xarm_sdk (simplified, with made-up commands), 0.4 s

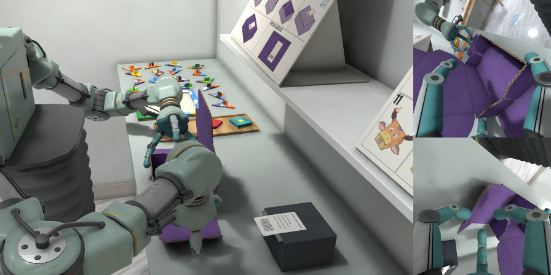R 458 -212 808, 3 46 -89, -5 89 46, 43, tips 0 -30 133, 26 15 132, -26 15 132. L 448 67 841, 1 -94 -35, -87 16 -46, 141, tips 0 87 143, 51 -30 152, -78 -45 140. Base. Camera 381 -949 1386, 13 89 -44, 99 -14 1
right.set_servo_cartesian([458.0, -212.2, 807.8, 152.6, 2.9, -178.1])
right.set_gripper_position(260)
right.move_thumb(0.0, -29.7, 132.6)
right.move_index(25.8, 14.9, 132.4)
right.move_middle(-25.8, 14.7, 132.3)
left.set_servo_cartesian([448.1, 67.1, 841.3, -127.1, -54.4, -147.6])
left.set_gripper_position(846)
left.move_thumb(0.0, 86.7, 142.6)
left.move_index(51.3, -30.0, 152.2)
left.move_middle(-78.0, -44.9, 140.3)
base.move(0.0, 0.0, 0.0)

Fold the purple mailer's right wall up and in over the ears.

right.set_servo_cartesian([457.1, -190.2, 823.2, 146.4, 4.5, -178.1])
right.set_gripper_position(248)
right.move_thumb(0.0, -26.6, 133.0)
right.move_index(26.0, 15.3, 132.7)
right.move_middle(-26.1, 15.0, 132.8)
left.set_servo_cartesian([447.8, 63.8, 841.4, -125.9, -54.6, -148.7])
left.set_gripper_position(760)
left.move_thumb(0.0, 81.7, 144.7)
left.move_index(51.6, -30.3, 152.1)
left.move_middle(-73.4, -41.2, 143.3)
